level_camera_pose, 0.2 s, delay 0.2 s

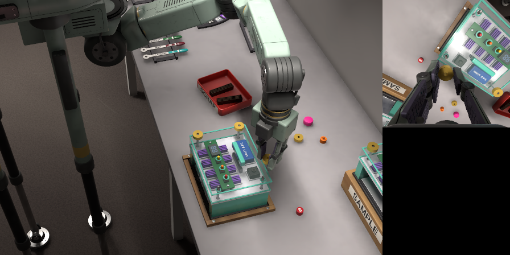R 178 952 807, 0 100 1, -78 0 63, 23. Base. Camera 1135, 0 73 68, 100 0 0
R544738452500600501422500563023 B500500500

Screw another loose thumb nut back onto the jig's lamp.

R543738450500600500419500558014
